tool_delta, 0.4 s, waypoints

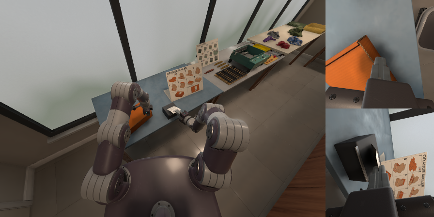R 121 737 522, -48 35 80, -17 -94 30, 0. L -120 749 508, 3 100 8, 8 8 -99, 0. Base. Camera 870, 0 80 60, 100 0 0

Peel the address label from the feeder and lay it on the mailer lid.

R501534485500500500499 L500500500 B500500500
